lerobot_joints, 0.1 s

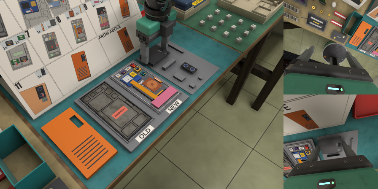R joints 90 65 -98 110 -93 83 -121, 534 -358 24, -1 0 -100, -24 -97 0, 76. L joints 102 45 -81 113 -74 103 -109, 499 183 234, 0 0 -100, 0 -100 0, 110. Torso joints 531. Camera 306 128 467, 31 -56 -77, -87 -49 1
{"right_j1.pos": 89.5, "right_j2.pos": 64.8, "right_j3.pos": -97.7, "right_j4.pos": 109.8, "right_j5.pos": -92.8, "right_j6.pos": 82.5, "right_j7.pos": -120.9, "right_grip.pos": 69, "left_j1.pos": 102.5, "left_j2.pos": 44.7, "left_j3.pos": -80.6, "left_j4.pos": 113.3, "left_j5.pos": -74.4, "left_j6.pos": 102.9, "left_j7.pos": -108.9, "left_grip.pos": 100, "t1.pos": 530.7}

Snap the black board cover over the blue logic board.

{"right_j1.pos": 90.3, "right_j2.pos": 65.0, "right_j3.pos": -97.1, "right_j4.pos": 109.9, "right_j5.pos": -92.1, "right_j6.pos": 83.6, "right_j7.pos": -121.0, "right_grip.pos": 66, "left_j1.pos": 102.5, "left_j2.pos": 44.7, "left_j3.pos": -80.6, "left_j4.pos": 113.3, "left_j5.pos": -74.4, "left_j6.pos": 102.9, "left_j7.pos": -108.9, "left_grip.pos": 100, "t1.pos": 530.8}
